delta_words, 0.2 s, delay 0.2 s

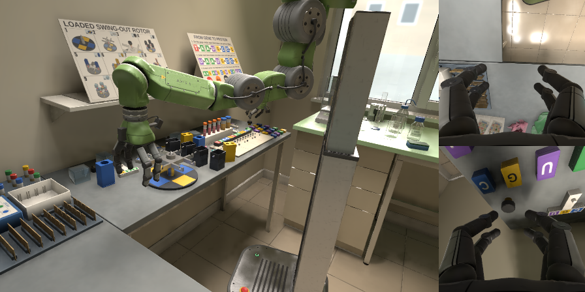R 256 448 1831, -37 82 44, -76 0 -65, 45, tips 18 -31 147, 18 30 147, -18 30 147, -18 -30 147. L -196 340 657, 0 100 0, 82 0 -57, 87, tips 18 52 147, 18 -51 146, -18 -51 147, -18 51 147. Base. Camera 527, 2 35 94, 100 -7 0

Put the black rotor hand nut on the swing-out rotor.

R right 1 down 7 away 7 open 1t500500500i500500500m500500500r500500500 L away 1 open 1t500500500i500500500m500499500r500500500 B500500500
